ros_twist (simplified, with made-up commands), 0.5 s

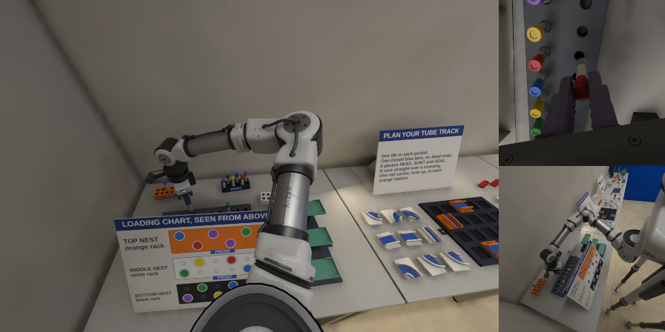R 629 277 932, -1 2 -100, 84 54 0, 15. Base. Camera 253 7 1465, 74 7 -67, 9 -100 0

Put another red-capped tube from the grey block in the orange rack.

twist: {linear: {x: 0.090, y: 0.168, z: 0.001}, angular: {x: -0.01, y: 0.01, z: -0.29}}
gripper: {position: 0.011}
cmd_vel: {linear: {x: 0.000, y: 0.000}, angular: {z: 0.000}}
